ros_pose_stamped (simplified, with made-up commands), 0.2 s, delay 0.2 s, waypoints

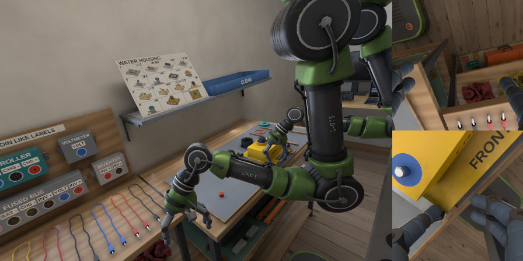R 326 -125 71, 7 6 -100, -71 -70 -9, 37, tips 0 -30 146, 12 24 147, -12 24 147. L 298 457 124, -1 1 -100, 33 94 1, 109, tips 0 64 146, 12 -63 147, -12 -63 147. Base. Camera -73 654 586, 74 -58 -35, -65 -74 -16
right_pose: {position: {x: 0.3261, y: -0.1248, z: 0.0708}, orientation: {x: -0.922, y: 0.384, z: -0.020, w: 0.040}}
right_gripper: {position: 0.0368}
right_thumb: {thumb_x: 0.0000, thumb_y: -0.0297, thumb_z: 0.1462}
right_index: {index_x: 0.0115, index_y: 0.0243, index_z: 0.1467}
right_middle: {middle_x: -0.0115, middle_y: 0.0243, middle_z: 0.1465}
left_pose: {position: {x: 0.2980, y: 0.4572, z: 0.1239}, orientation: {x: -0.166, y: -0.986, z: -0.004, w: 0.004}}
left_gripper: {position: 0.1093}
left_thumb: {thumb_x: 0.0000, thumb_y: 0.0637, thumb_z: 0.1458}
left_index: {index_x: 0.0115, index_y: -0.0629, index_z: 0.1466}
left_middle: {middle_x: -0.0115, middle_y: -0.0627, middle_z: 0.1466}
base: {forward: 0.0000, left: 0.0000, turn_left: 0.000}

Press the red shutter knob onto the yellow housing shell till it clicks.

right_pose: {position: {x: 0.3106, y: -0.0993, z: 0.0704}, orientation: {x: -0.922, y: 0.385, z: -0.017, w: 0.040}}
right_gripper: {position: 0.0300}
right_thumb: {thumb_x: 0.0000, thumb_y: -0.0226, thumb_z: 0.1452}
right_index: {index_x: 0.0115, index_y: 0.0242, index_z: 0.1468}
right_middle: {middle_x: -0.0115, middle_y: 0.0242, middle_z: 0.1458}
left_pose: {position: {x: 0.2981, y: 0.4574, z: 0.1237}, orientation: {x: -0.170, y: -0.985, z: -0.005, w: 0.004}}
left_gripper: {position: 0.1097}
left_thumb: {thumb_x: 0.0000, thumb_y: 0.0640, thumb_z: 0.1458}
left_index: {index_x: 0.0115, index_y: -0.0628, index_z: 0.1472}
left_middle: {middle_x: -0.0115, middle_y: -0.0629, middle_z: 0.1470}
base: {forward: -0.0006, left: -0.0003, turn_left: -0.001}
